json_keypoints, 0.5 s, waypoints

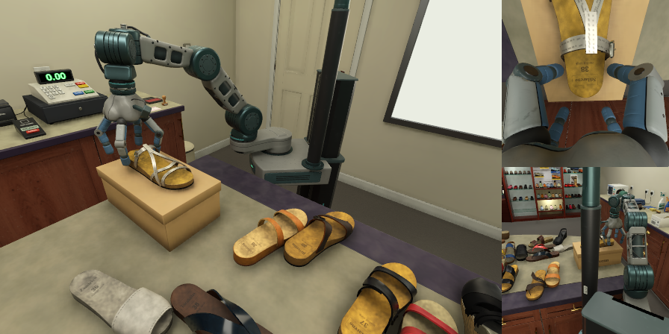R 554 327 153, 5 1 -100, 100 0 5, 104, tips 0 -62 157, 62 0 157, 0 61 158, -61 0 157. Camera 304 998 473, -12 -86 -50, -99 11 4
{"arm": {"points": [547.5, 326.2, 272.8, 492.2, 326.7, 149.6, 615.8, 327.3, 156.3], "thumb": [0.0, -61.9, 157.0], "index": [62.3, 0.0, 157.4], "middle": [0.0, 60.9, 157.7], "ring": [-60.9, 0.0, 157.4]}}

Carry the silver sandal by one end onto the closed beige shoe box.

{"arm": {"points": [532.8, 315.7, 350.7, 477.9, 315.2, 227.3, 601.8, 317.5, 234.5], "thumb": [0.0, -61.5, 157.0], "index": [61.9, 0.0, 157.4], "middle": [0.0, 60.5, 157.6], "ring": [-60.3, 0.0, 157.5]}}
